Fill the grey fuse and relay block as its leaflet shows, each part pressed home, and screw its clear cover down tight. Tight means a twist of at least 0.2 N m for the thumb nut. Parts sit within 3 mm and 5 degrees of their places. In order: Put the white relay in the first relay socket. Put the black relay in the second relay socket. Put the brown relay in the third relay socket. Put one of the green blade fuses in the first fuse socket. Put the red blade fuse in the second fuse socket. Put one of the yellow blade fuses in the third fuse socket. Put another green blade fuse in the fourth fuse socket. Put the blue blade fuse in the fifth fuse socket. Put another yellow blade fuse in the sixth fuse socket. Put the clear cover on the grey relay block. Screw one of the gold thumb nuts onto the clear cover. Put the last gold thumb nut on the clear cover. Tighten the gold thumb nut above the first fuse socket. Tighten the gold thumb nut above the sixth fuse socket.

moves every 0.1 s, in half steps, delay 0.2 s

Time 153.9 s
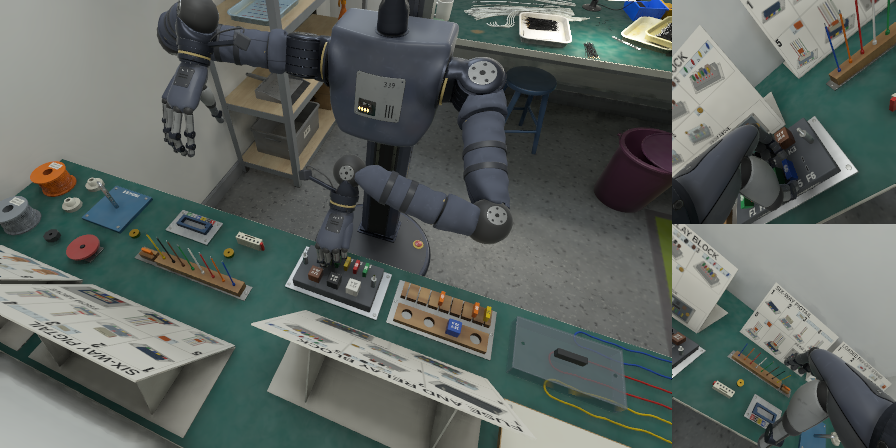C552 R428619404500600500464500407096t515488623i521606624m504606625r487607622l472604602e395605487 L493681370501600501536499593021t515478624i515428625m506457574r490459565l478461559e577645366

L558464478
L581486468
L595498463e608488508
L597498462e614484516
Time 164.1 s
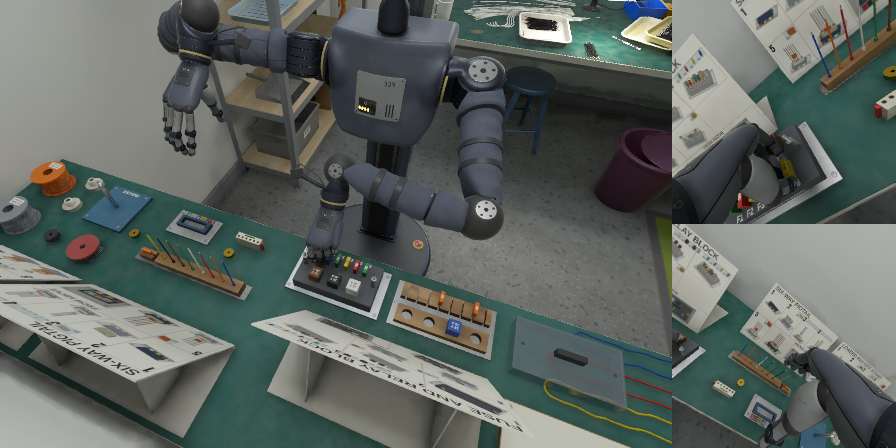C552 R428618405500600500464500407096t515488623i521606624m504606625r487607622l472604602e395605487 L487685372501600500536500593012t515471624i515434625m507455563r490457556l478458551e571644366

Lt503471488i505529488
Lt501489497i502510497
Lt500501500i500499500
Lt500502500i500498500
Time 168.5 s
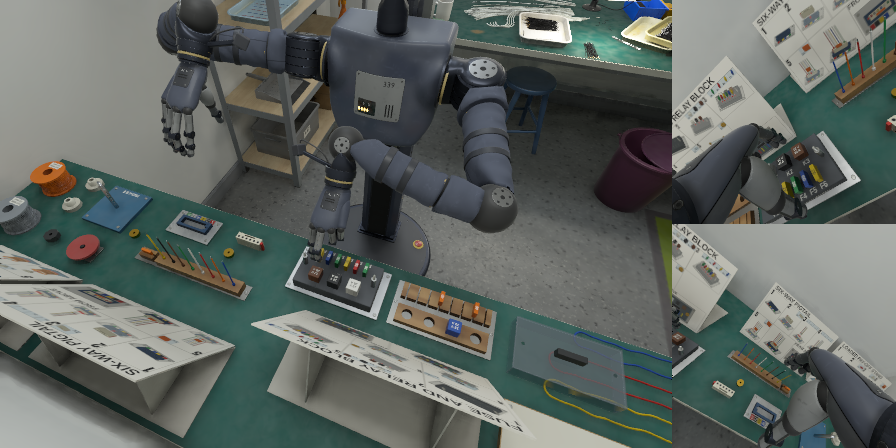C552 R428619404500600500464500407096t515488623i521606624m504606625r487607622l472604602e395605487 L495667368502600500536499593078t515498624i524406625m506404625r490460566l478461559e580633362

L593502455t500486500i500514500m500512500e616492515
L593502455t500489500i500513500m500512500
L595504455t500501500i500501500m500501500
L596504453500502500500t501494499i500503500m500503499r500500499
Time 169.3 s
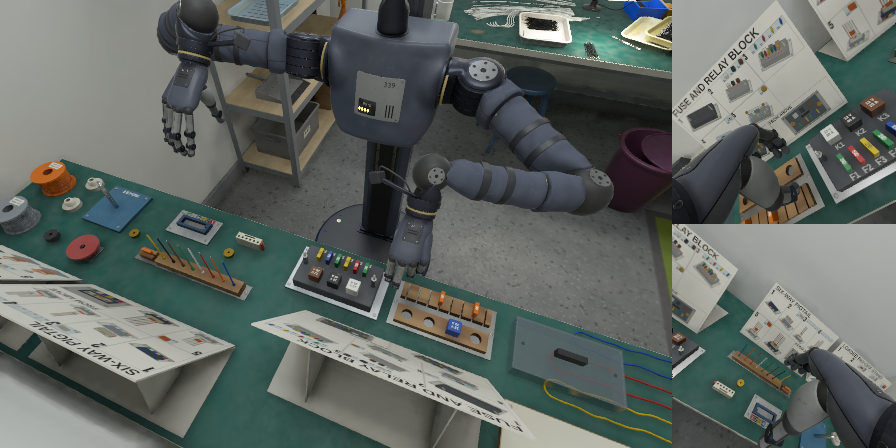C552 R428619404500600500464500407096t515488623i521606624m504606625r487607622l472604602e395605487 L536668348501600500537499593040t515480624i524426625m506424625r490460566l478461559e628630376

L595504455t501482496i499508499m500507498r500500497l501500498
L593504455499500502500t500496500i500502500m500502500r500500499l501500500
L593504455t499506501i500498500m500500501r500500501l500500501
L593502455
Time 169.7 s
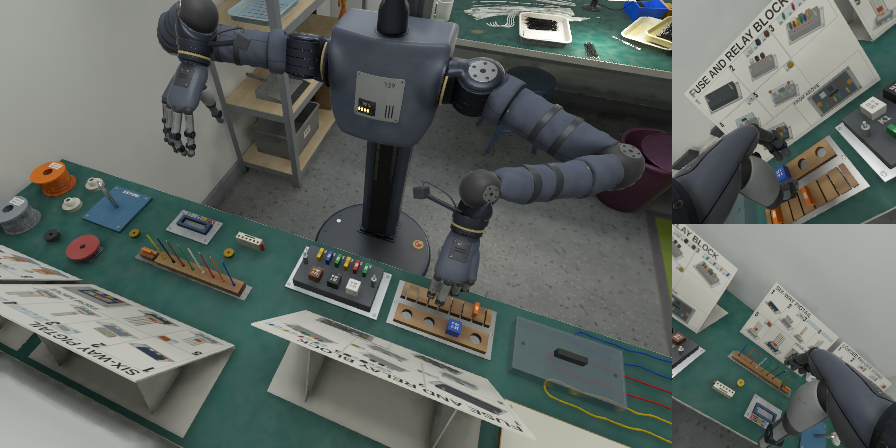C552 R428619404500600500464500407096t515488623i521606624m504606625r487607622l472604602e395605487 L559669337501600500537499593021t516468622i523432625m506430624r490460565l479461558e644625390

L595504455l500500501
L596504453m500499500
L594504453
L593504455
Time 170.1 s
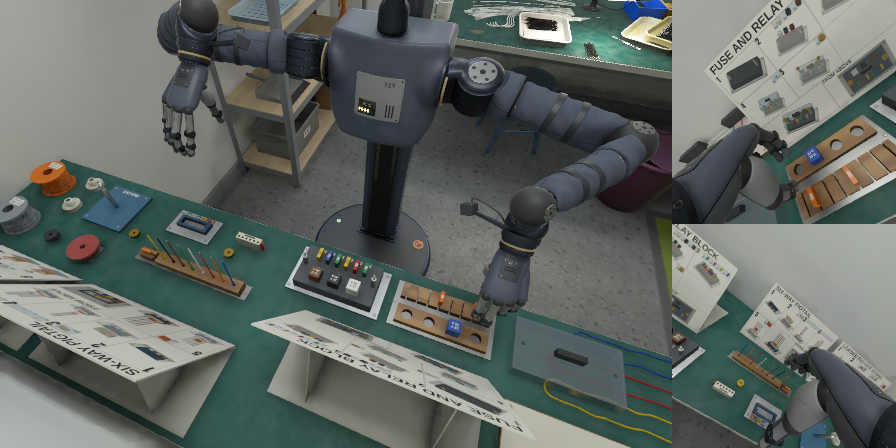C552 R428619404500600500464500407096t515488623i521606624m504606625r487607622l472604602e395605487 L578670328501600500537500593035t514478624i523428625m506428625r490460566l479461560e652621400

L593504455
L593504455
L593504457
L586506459499500502500
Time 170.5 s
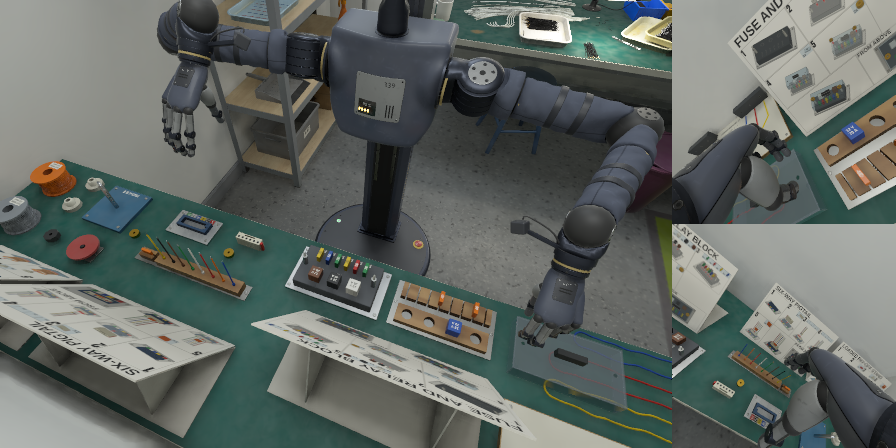C552 R428619404500600500464500407096t515488623i521606624m504606625r487607622l472604602e395605487 L598671318501600500537500593036t514478624i523428625m506428625r490460566l479461560e655619405

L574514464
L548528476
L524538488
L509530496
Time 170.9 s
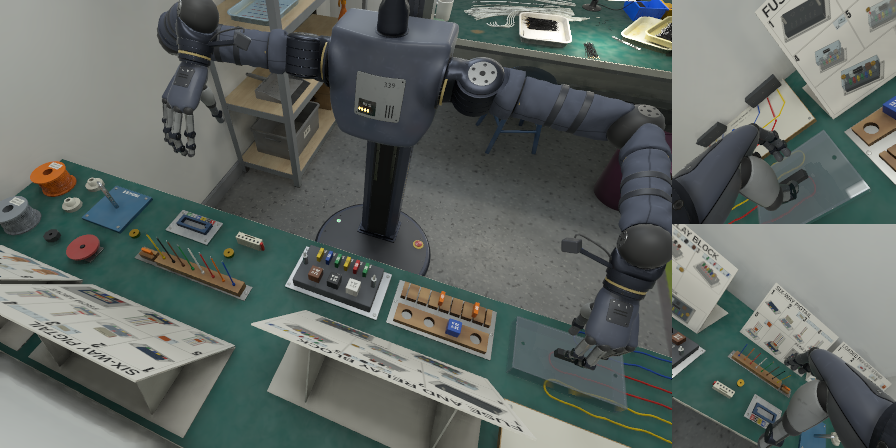C552 R428619404500600500464500407096t515488623i521606624m504606625r487607622l472604602e395605487 L616675309499600500537500593036t514478624i523428625m506428625r490460566l479461560e655619405

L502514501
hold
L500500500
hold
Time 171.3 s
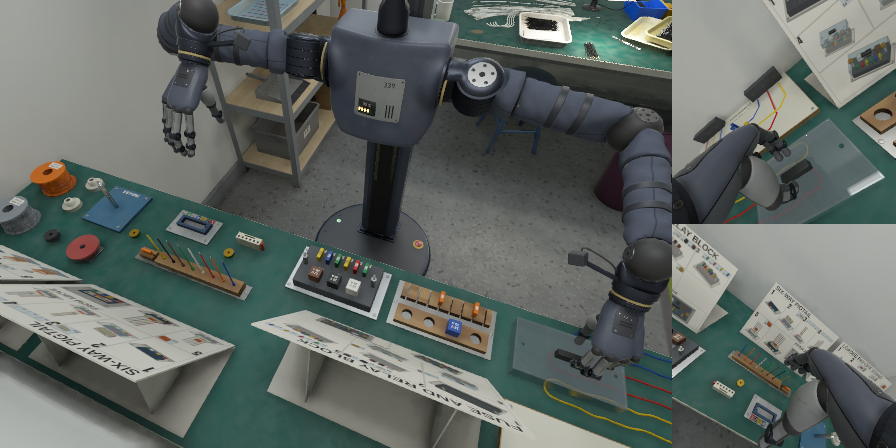C552 R428619404500600500464500407096t515488623i521606624m504606625r487607622l472604602e395605487 L617679309500600500537500593036t514478624i523428625m506428625r490460566l479461560e655620405

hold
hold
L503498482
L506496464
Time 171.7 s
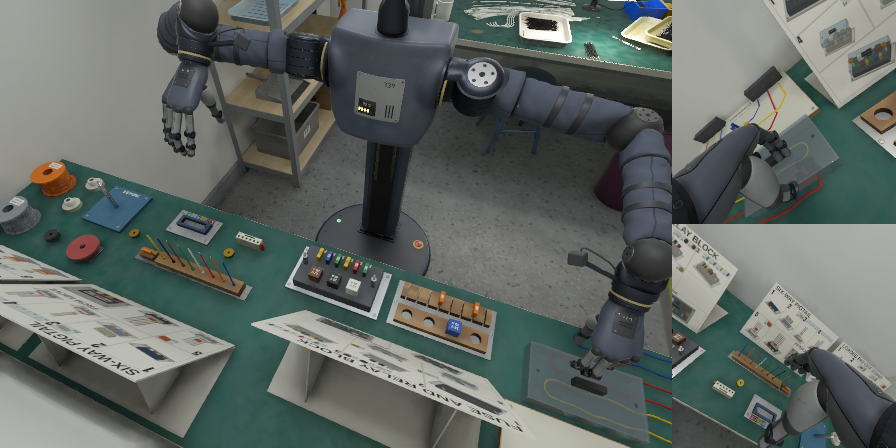C552 R428619404500600500464500407096t515488623i521606624m504606625r487607622l472604602e395605487 L618679309500600500537500593036t514478624i523428625m506428625r490460566l479461560e655620405

L507498460
L507498467e486502475
L505500481e490498485
L503500495
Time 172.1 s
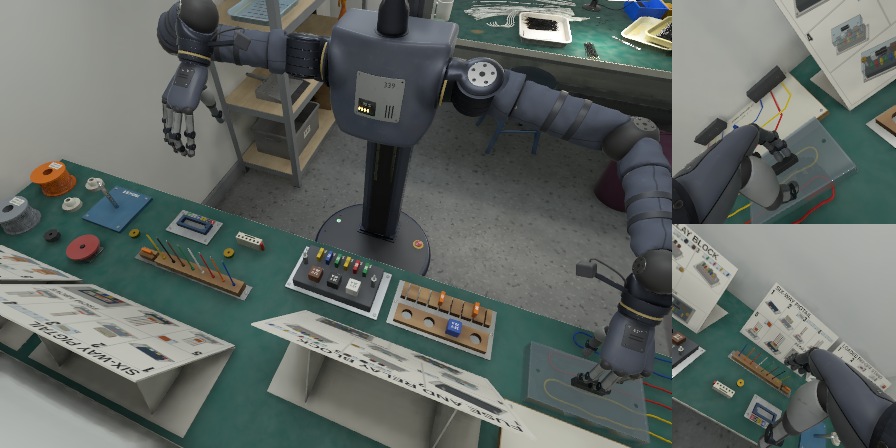C552 R428619404500600500464500407096t515488623i521606624m504606625r487607622l472604602e395605487 L619678301500600501537500593036t514478624i523428625m506428625r490460566l479461560e651622399

hold
hold
hold
hold
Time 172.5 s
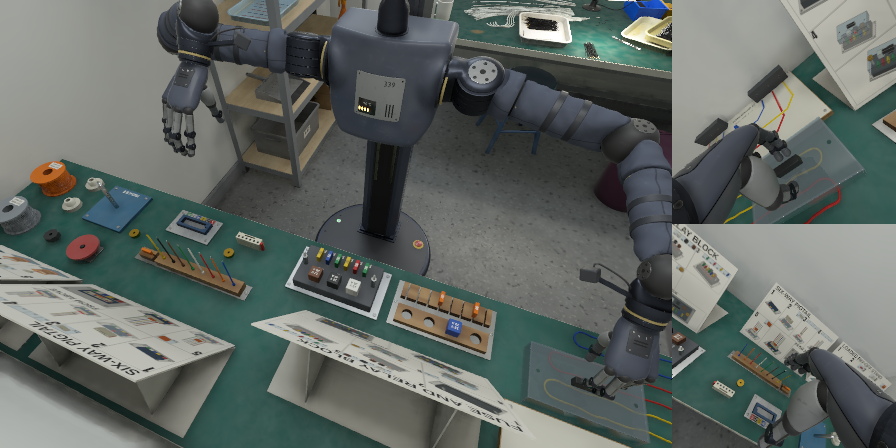C552 R428619404500600500464500407096t515488623i521606624m504606625r487607622l472604602e395605487 L619679300500600500537500593036t514478624i523428625m506428625r490460566l479461560e651622398

hold
L501498488
L504498476
L505498474
L503498480
L503500488
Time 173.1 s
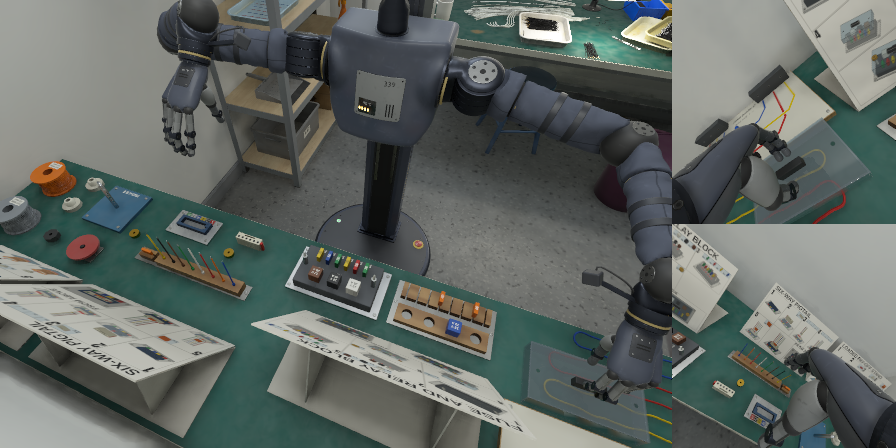C552 R428619404500600500464500407096t515488623i521606624m504606625r487607622l472604602e395605487 L620678297500600500537500593036t514478624i523428625m506428625r490460566l479461560e648623395

L501502496
hold
hold
hold
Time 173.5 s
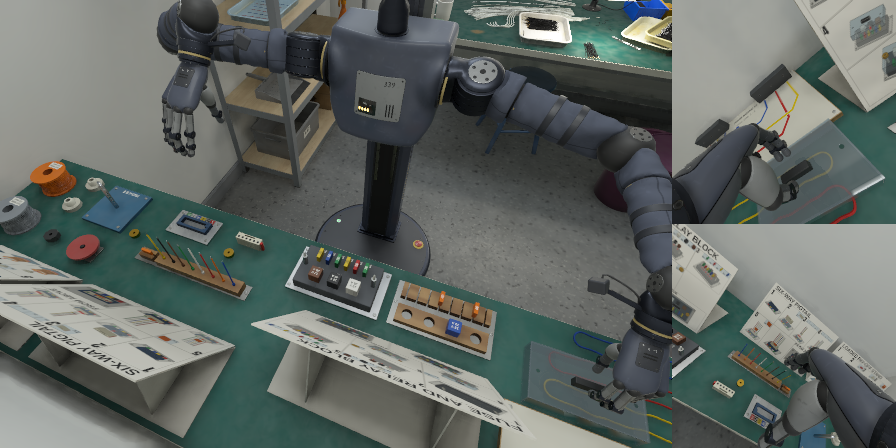C552 R428619404500600500464500407096t515488623i521606624m504606625r487607622l472604602e395605487 L620679295500600500537500593036t514478624i523428625m506428625r490460566l479461560e647624394

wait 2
L502518501500498500500
L502534501t501496500i500503500m500504500
L500534500t501495500m500505500
L500522500i500504500m500505500
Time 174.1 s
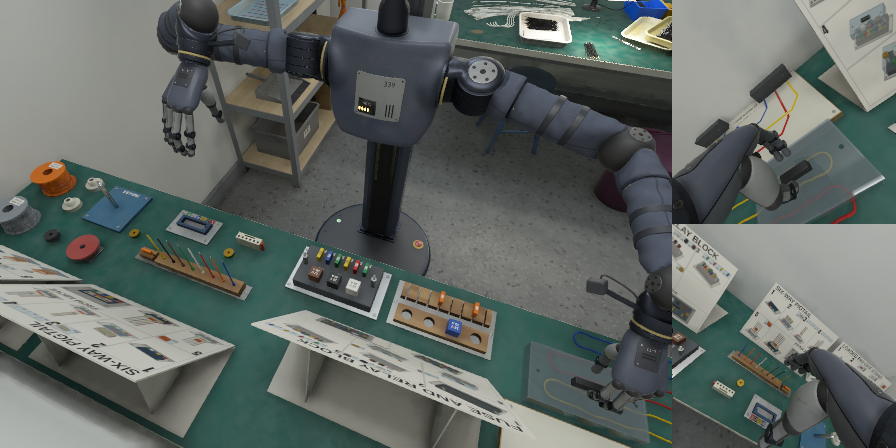C552 R428619404500600500464500407096t515488623i521606624m504606625r487607622l472604602e395605487 L621681295500600500536500593035t514478624i523428625m506428625r490460566l479461560e647625394

L502510501t500496500i500503500m500505500
Lt500497500i500503500m500505500
Lt500497500i500503500m500505500
Lt500497500i500503500m500505500
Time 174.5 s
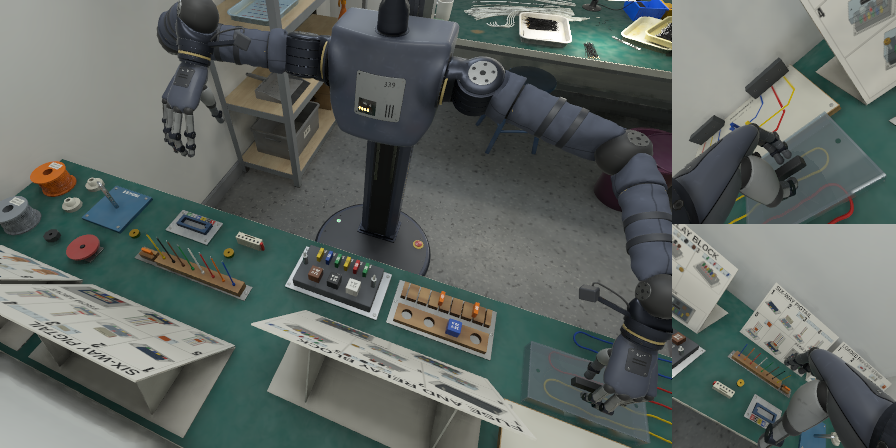C552 R428619404500600500464500407096t515488623i521606624m504606625r487607622l472604602e395605487 L621685295500600500536500593023t515472624i523433625m506435625r490460566l479461560e647625394

Lt500496500i500503500m500505500
Li500504500m500505500
Lt500496500m500503500
Lt500496500i500504500m500500499
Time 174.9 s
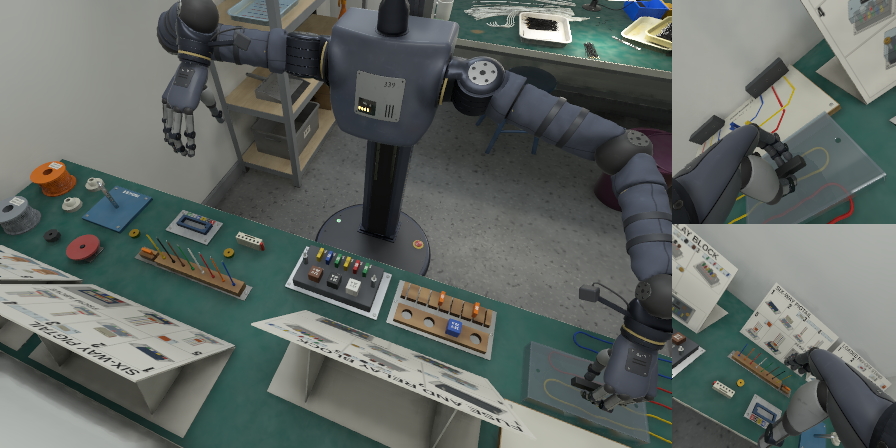C552 R428619404500600500464500407096t515488623i521606624m504606625r487607622l472604602e395605487 L621685295500600500536500593016t515469624i523436625m506440626r490460566l479461560e647625394

Lt500501500i500504500
hold
L500496500t500495499i500501500m500503499
L499474502t501484495i499506498m500508497r500500498l500500498
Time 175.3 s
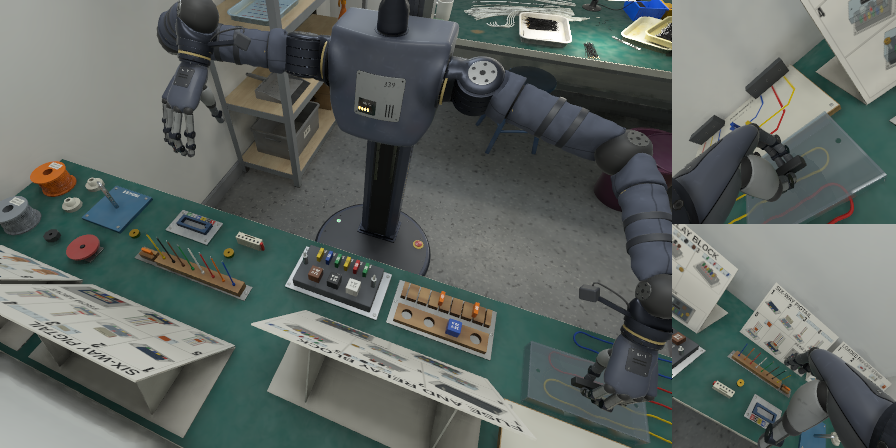C552 R428619404500600500464500407096t515488623i521606624m504606625r487607622l472604602e395605487 L621685295500600500536500593013t515468624i524440625m506440625r490460566l479461560e647625394

L499448502t502474491i498510496m499512495r500500497l501500497
L500428500t503473489i498513495m499513494
L498420499m499513494r500500497l501499497
L498420499i498514495r500500497
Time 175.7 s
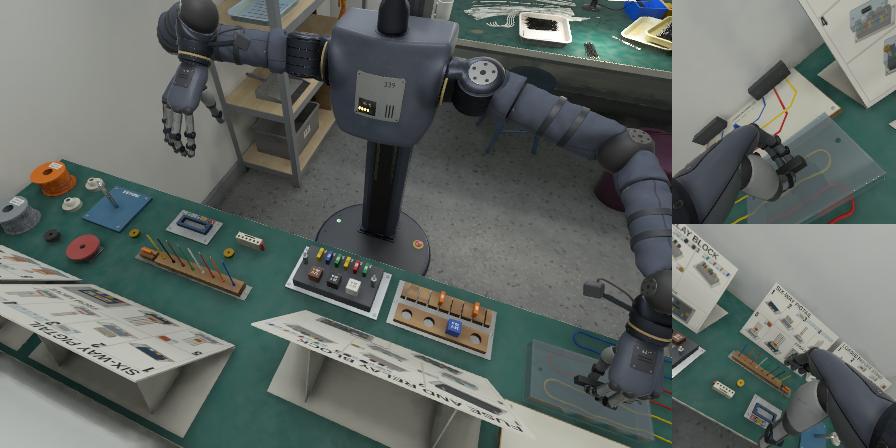C552 R428619404500600500464500407096t515488623i521606624m504606625r487607622l472604602e395605487 L621678295500600500536500593009t516465624i523441625m506441625r490460564l479461557e648623395

L498422501l500500498
L480432511r500500497l500500498
L461446523
L437468533r500499497l500499498
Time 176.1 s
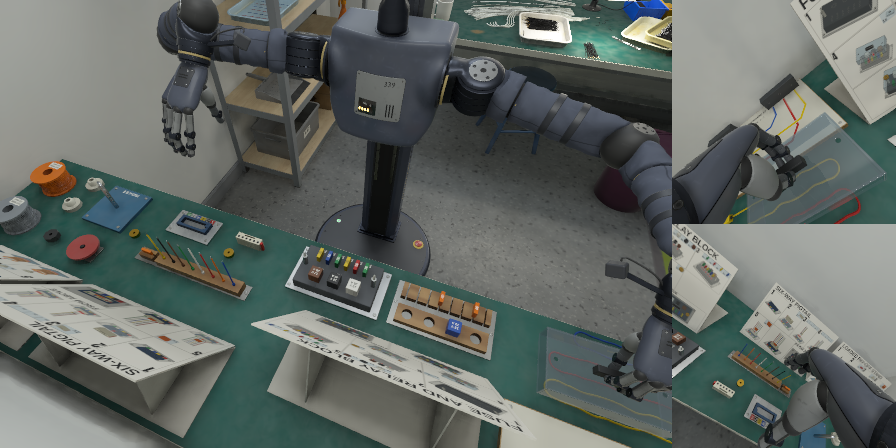C552 R428619404500600500464500407096t515488623i521606624m504606625r487607622l472604602e395605487 L619660296500600500536500593008t516465624i524441625m507441625r490460561l479460554e648621395

L421488541
L413498547
L410498548r500499498l500499498
L410498548
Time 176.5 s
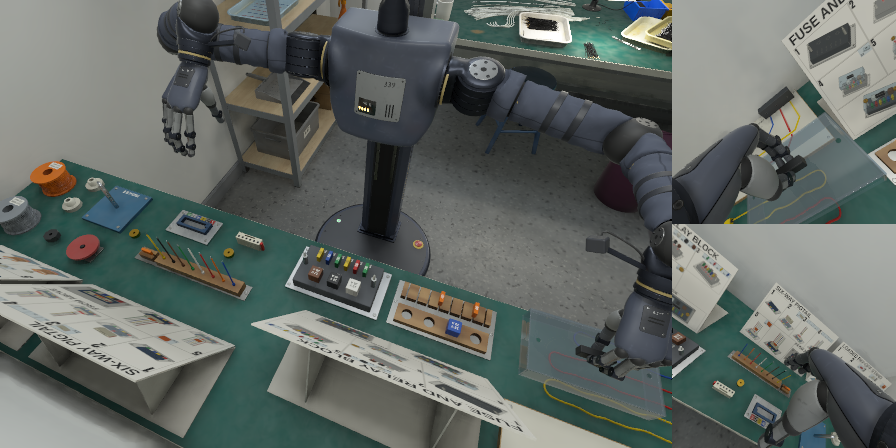C552 R428619404500600500464500407096t515488623i521606624m504606625r487607622l472604602e395605487 L605656303500600500536500593008t516465624i524441625m507441625r490459558l479459553e649620396

L410500548e493498488
L410500548r499498499e490498485
L408498548e483500477
L410500548
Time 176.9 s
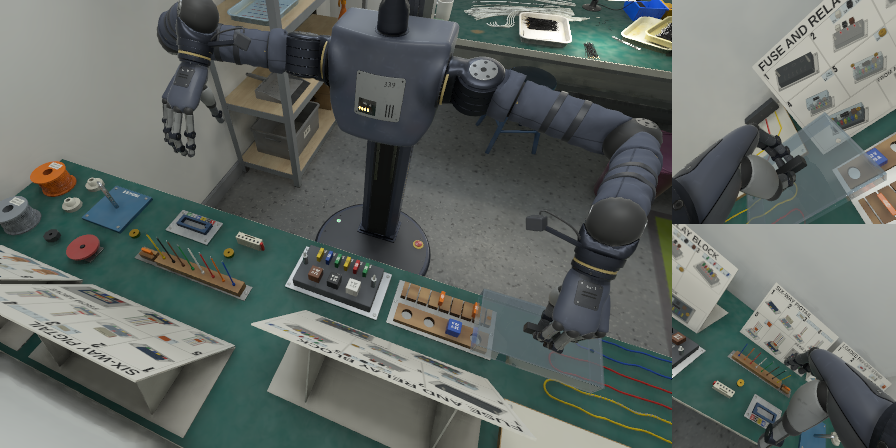C552 R428619404500600500464500407096t515488623i521606624m504606625r487607622l472604602e395605487 L586656314500600500536500593008t516465624i524441625m507441625r490459556l478458551e648620395

L411498546
L410498548
L410498548
L410498548
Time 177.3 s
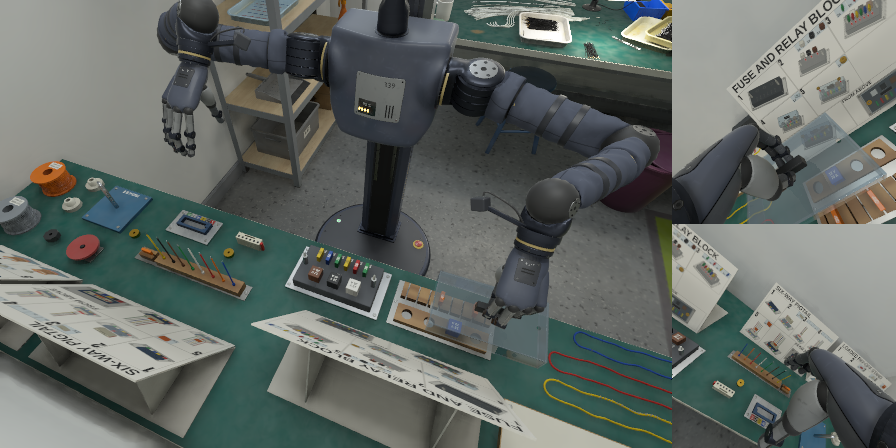C552 R428619404500600500464500407096t515488623i521606624m504606625r487607622l472604602e395605487 L566656324500600500536500593008t516465624i524441625m507441625r490457556l478458551e642621387

L410500548
L410500548e439502450
Re501496504 L411498546e432500453
L411496546500502500500e426502453
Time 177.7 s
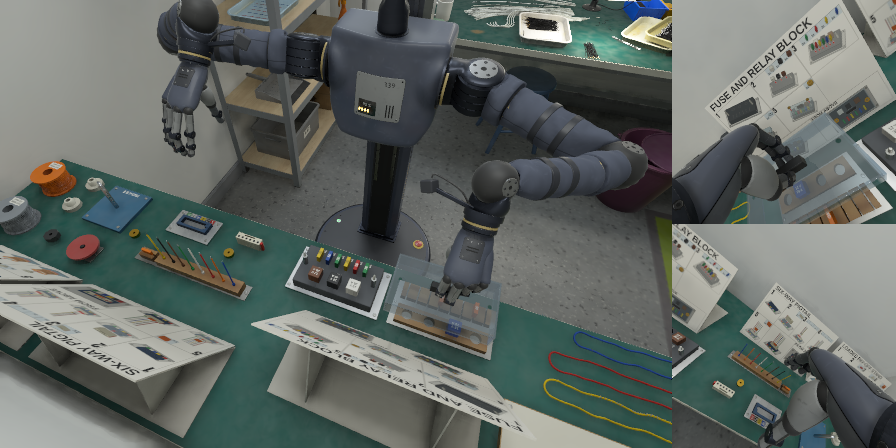C552 R428619404500600500464500407096t515488623i521606624m504606625r487607622l472604602e395605487 L546656335500600500536500593008t516465624i524441625m507441625r490457556l478458551e631623377

L408498548e417502455
L410500548e414502458
L410498548e409500463
L410500548e405500468
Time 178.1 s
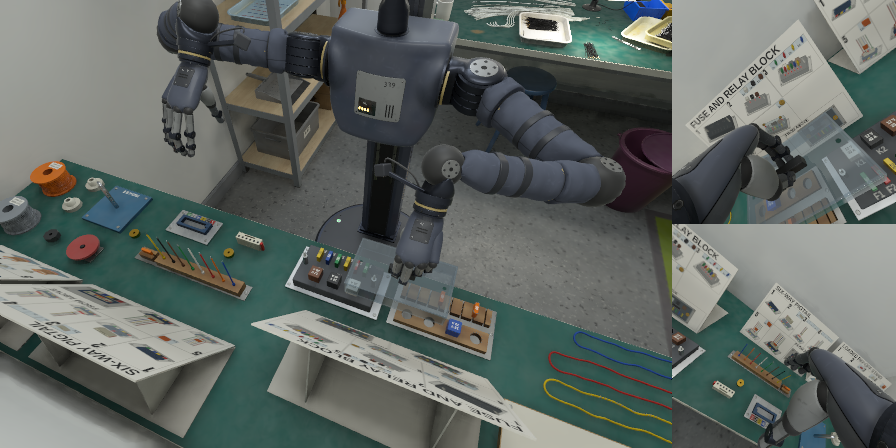C552 R428618404500600500464500407096t515488623i521606624m504606625r487607622l472604602e395604488 L526656345500600500537500593008t516465624i524441625m507441625r490457556l478458551e613623367

L413500547e405500474
L422506543e413504483
L434518536e426508490
L456540523e453522498
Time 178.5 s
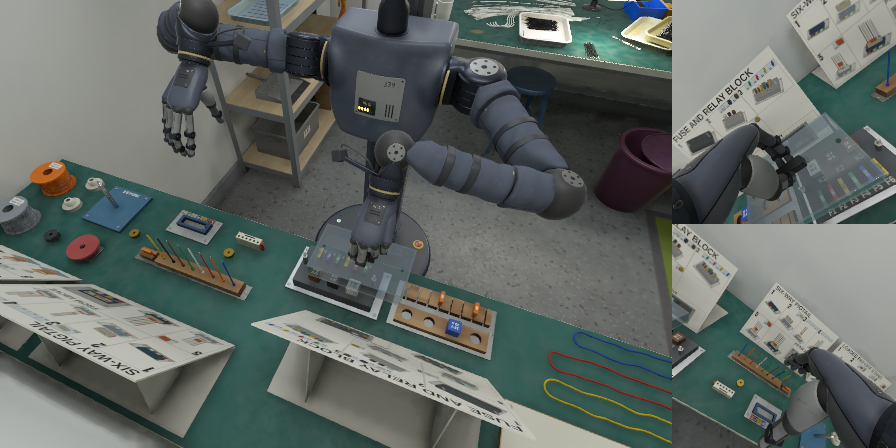C552 R428619404500600500464500407096t515488623i521606624m504606625r487607622l472604602e395604488 L505656356500600500537500593008t516465624i524441625m507441625r490457556l478458551e592623362

L478558513e481530501
L493560504
L500548500
L502530501
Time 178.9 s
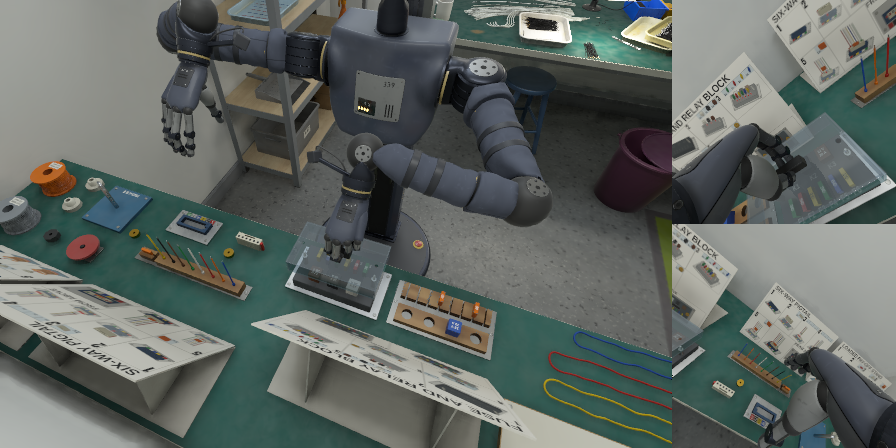C552 R428619404500600500464500407096t515488623i521606624m504606625r487607622l472604602e395604488 L499667360500600500537500593008t516465624i524441625m507441625r490457556l478458551e586629362

L502514501
hold
hold
L500498500
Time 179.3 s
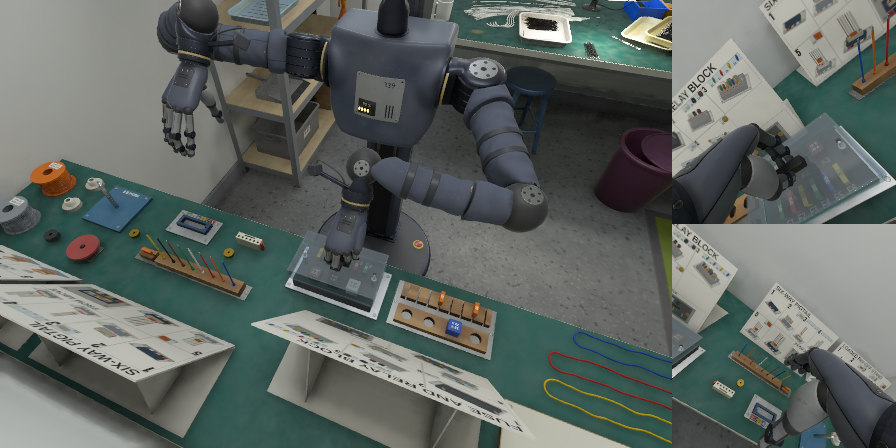C552 R428619404500600500464500407096t515488623i521606624m504606625r487607622l472604602e395604488 L499672360500600500537500593008t516465624i524441625m507441625r490457556l478458551e587631362

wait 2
L499500502498500501500
L501500502495500503500
L501504502
L502506501
L500508500
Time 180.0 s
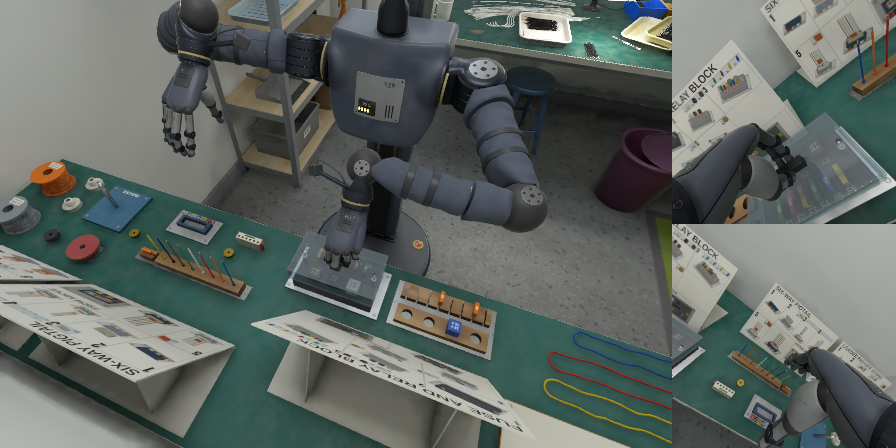C552 R428619404500600500464500407096t515488623i521606624m504606625r487607622l472604602e395604488 L499672360499600498537502593008t516465624i524441625m507441625r490457556l478458551e587632362

L500508500
hold
hold
hold
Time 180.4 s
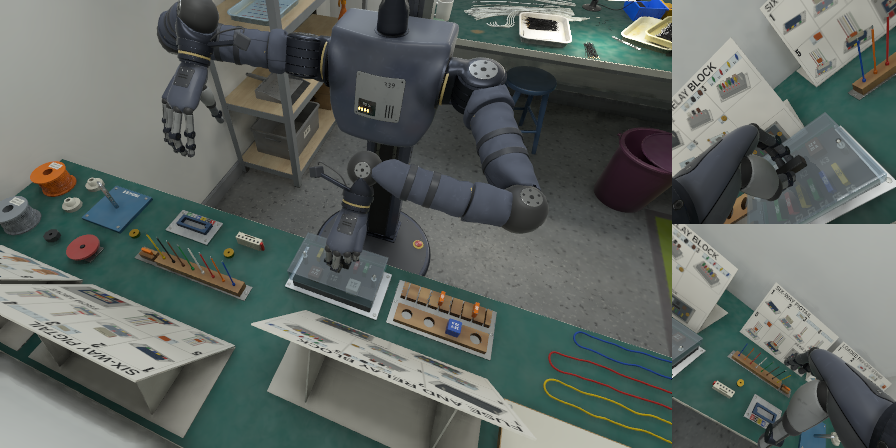C552 R428619404500600500464500407096t515488623i521606624m504606625r487607622l472604602e395604488 L499674360499600498537502593008t516465624i524441625m507441625r490457556l478458551e587633362

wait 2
L500506500
L500512500
L500512500
L500508500
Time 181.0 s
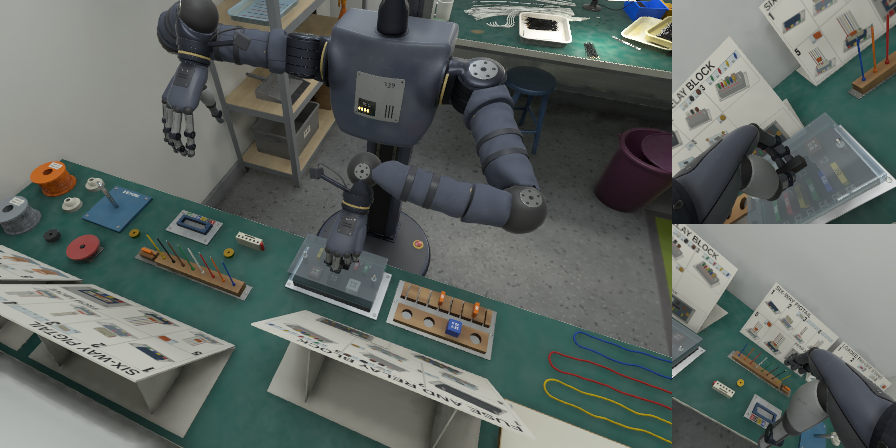C552 R428619404500600500464500407096t515488623i521606624m504606625r487607622l472604602e395604488 L499675360499600498537502593008t516465624i524441625m507441625r490457556l478458551e587634363

L500504500
L502502501
hold
hold
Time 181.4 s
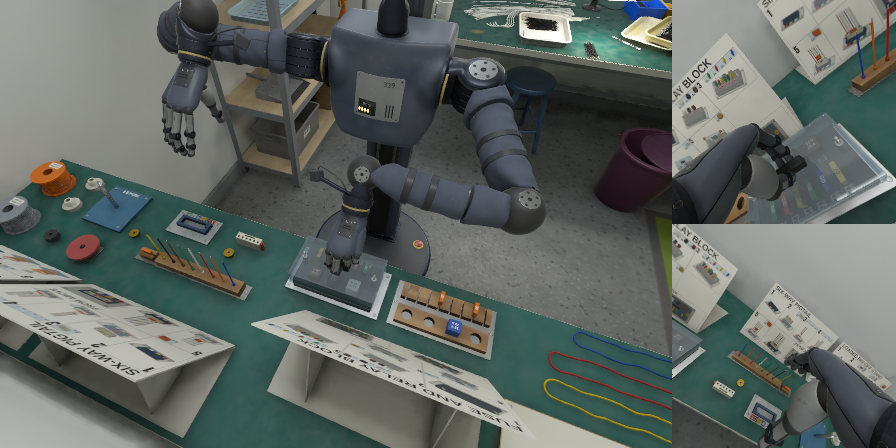C552 R428619404500600500464500407096t515488623i521606624m504606625r487607622l472604602e395604488 L499676360499600498537502593008t516465624i524441625m507441625r490457556l478458551e587634363

L500502500
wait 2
Lt501487496i499507498m499507497
Lt500501500i500501500m500501500
Lt500502500i500499500m500499500
Lt500502500i500497500m500497500
Lt500503500i500496500m500496500
Lt500507500i500492500m500492500r500501502l500501501
Lt500510500i500490500m500490500r501503503l501502505
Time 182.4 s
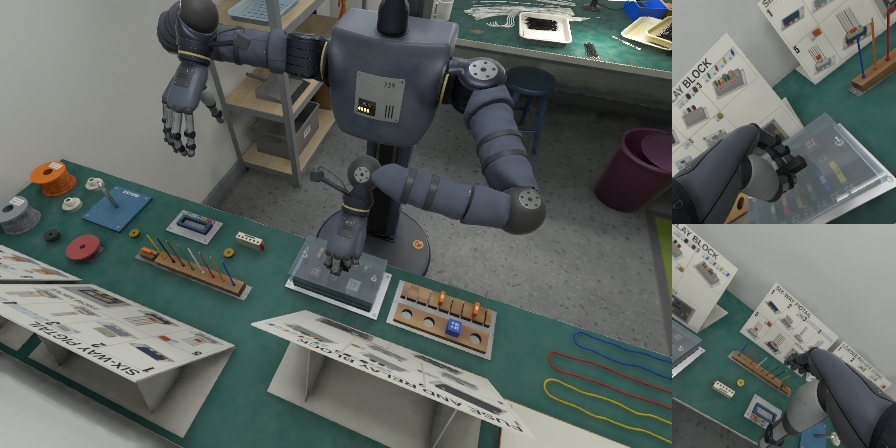C552 R428619404500600500464500407096t515488623i521606624m504606625r487607622l472604602e395604488 L499677360499600498537502593014t515468624i524439626m506439625r490457556l478458551e587634363

Lr500502506l500501504
Lm500496500r500501504l501502504
Ll500501504
Lr500500502l501501504
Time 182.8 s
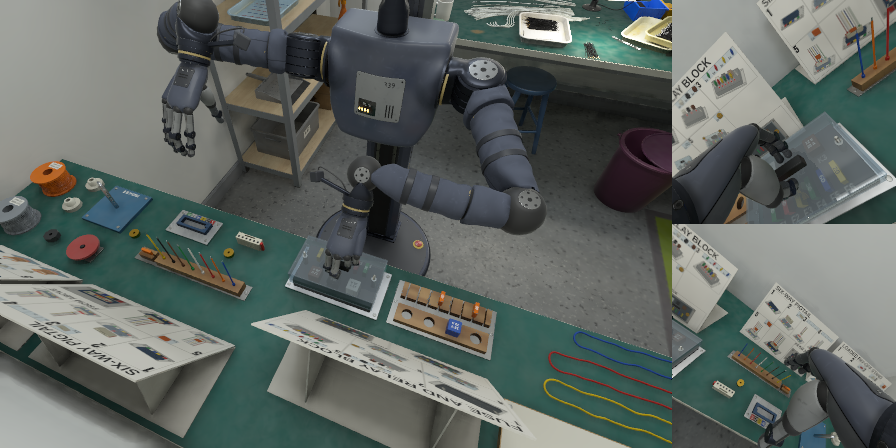C552 R428619404500600500464500407096t515488623i521606624m504606625r487607622l472604602e395604488 L499677360499600498537502593033t515477624i524429626m506429625r490460560l478460555e587634363

Lr500500502l500499503
Lr500500502l501500502
Lr500500502
Lr500500502
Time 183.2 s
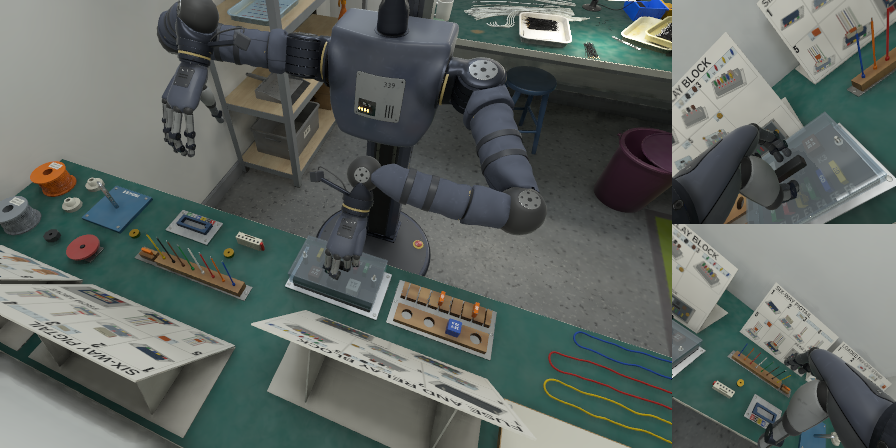C552 R428619404500600500464500407096t515488623i521606624m504606625r487607622l472604602e395604488 L499677360499600498537502593034t515478624i524428626m506429625r490460565l479461560e587634363

Lr500500502
hold
Rm500499500
Ri498500500m500485500r500492501l500499501
Ri496500500m500453485r500462496l502480507
Ri495500500m501445465r502437471l505448498
Rm502458453r502447450l507438471
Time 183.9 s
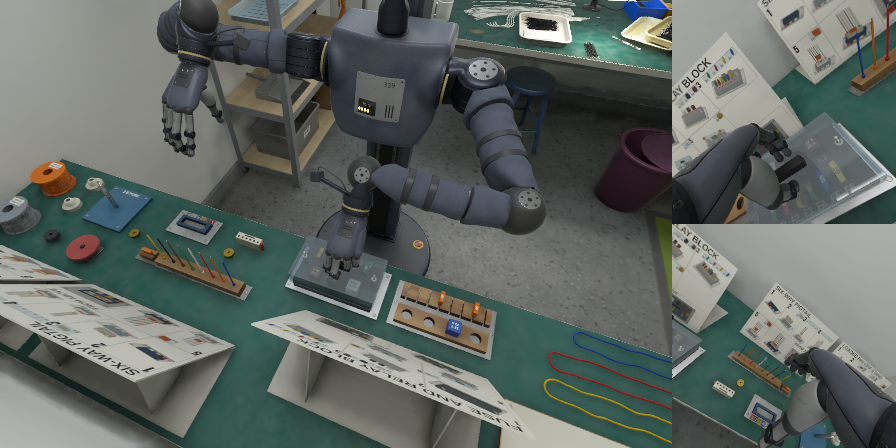C552 R428619404500600500464500407093t515488623i519606624m504586624r487593623l472599605e395604488 L499677360499600498537502593034t515478624i524428626m506429625r490460566l479461560e587634363

Ri498500500m502482464r502474451l505459452
Rr501495473l502486462
Rl500500482
hold
